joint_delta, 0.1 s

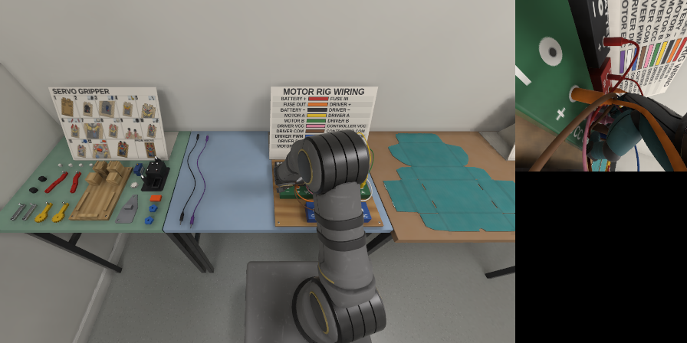R joints -15 34 -3 119 -84 52 88, 453 -77 53, -24 -66 -71, 94 -34 0, 14, tips 15 20 91, 14 59 91, 6 35 61. Torso joints 556. Base. Head 0 52. Camera 15 160 701, 62 0 -79, 0 -100 0

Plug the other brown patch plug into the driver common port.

R498489509486535519470503t501498500i499502500m499501505 B500500500
